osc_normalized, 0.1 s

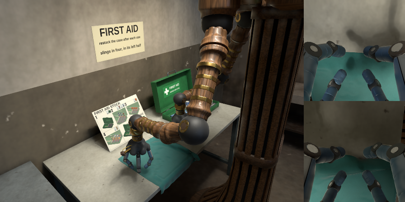R 355 35 880, -2 -7 -100, -54 84 -5, 55, tips 0 -38 179, 37 0 179, 0 37 179, -38 0 178. L 416 428 870, -1 5 -100, 76 64 2, 56, tips 0 38 178, 37 0 179, 0 -38 179, -38 0 179. Base. Camera -231 1122 1678, 56 -73 -40, -81 -59 -5

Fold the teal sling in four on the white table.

[0.016, -0.002, -0.001, 0.000, 0.000, 0.000, 0.44, 0.000, 0.000, 0.000, 0.000, 0.000, 0.000, 0.000, 0.000, 0.000, 0.000, 0.000, 0.000, 0.021, -0.002, 0.000, 0.009, -0.002, -0.016, 0.43, 0.000, 0.000, 0.000, 0.000, 0.000, 0.000, 0.000, 0.000, 0.000, 0.000, 0.000, 0.000, 0.000, 0.000, 0.000]
